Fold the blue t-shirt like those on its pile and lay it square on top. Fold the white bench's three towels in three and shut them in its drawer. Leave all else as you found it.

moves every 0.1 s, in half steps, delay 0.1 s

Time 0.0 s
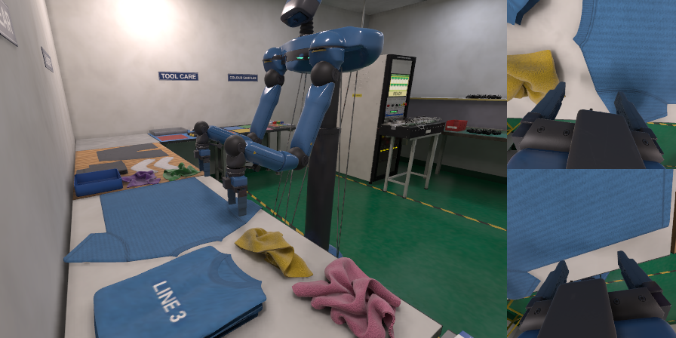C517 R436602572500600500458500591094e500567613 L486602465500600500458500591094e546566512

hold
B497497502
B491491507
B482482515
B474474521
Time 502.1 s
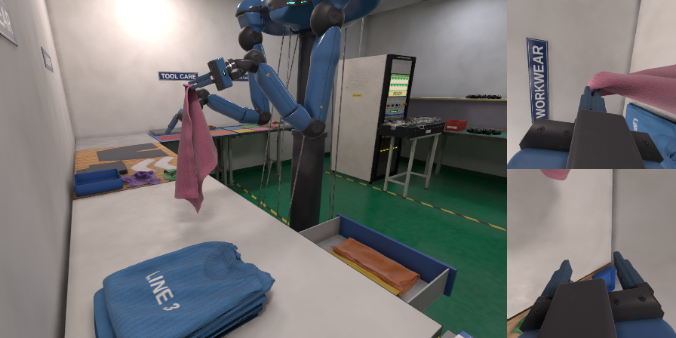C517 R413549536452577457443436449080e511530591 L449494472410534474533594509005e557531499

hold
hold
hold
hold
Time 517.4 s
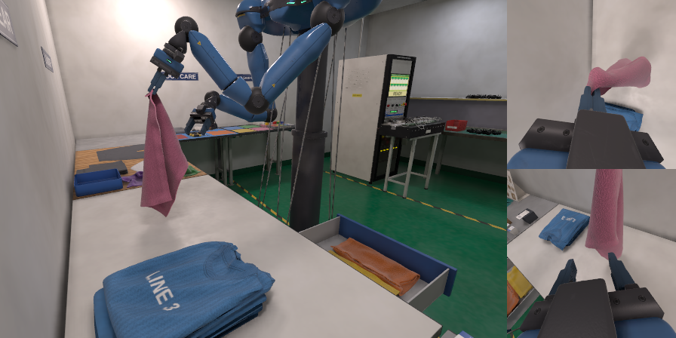C517 R441538511479553418403500525061e520527599 L416499474446583487577555531005e504507491

hold
hold
hold
hold
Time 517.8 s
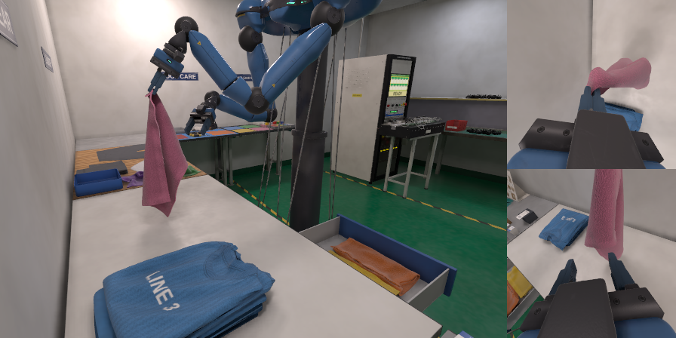C517 R441538511479553418403500525061e520527599 L416499474446583487577555531005e504507491

hold
hold
hold
hold
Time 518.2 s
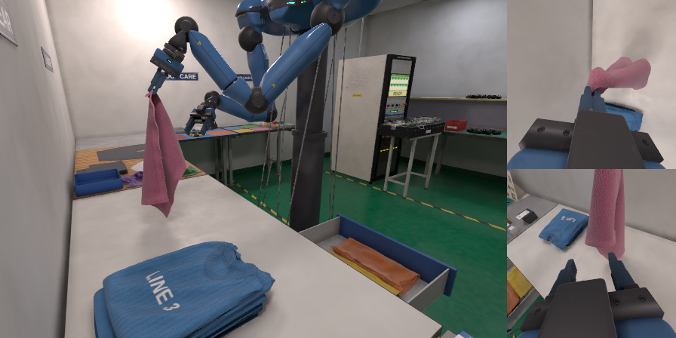C517 R441538511479553418403500525061e520527599 L416499474446583487577555531005e504507491

hold
hold
hold
hold
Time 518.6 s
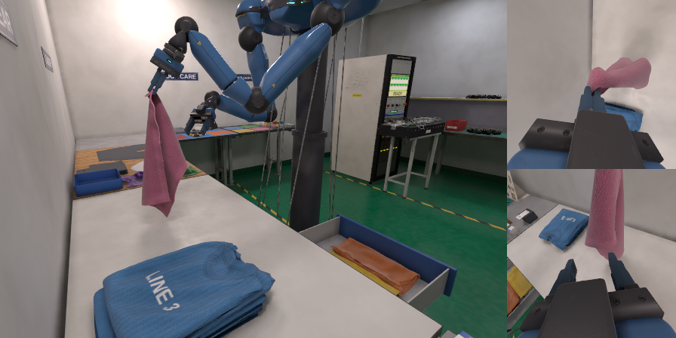C517 R441538511479553418403500525061e520527599 L416499474446583487577555531005e504507491

hold
hold
hold
hold
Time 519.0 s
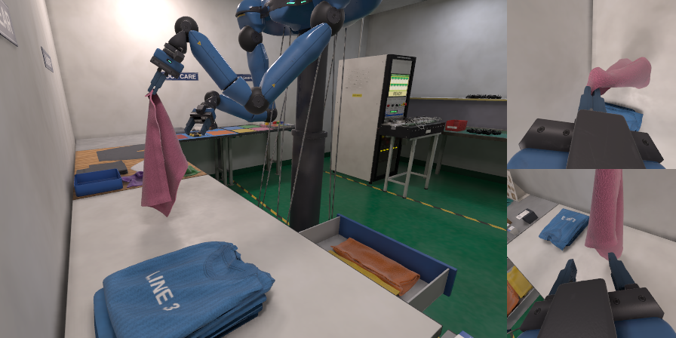C517 R441538511479553418403500525061e520527599 L416499474446583487577555531005e504507491

hold
hold
hold
hold
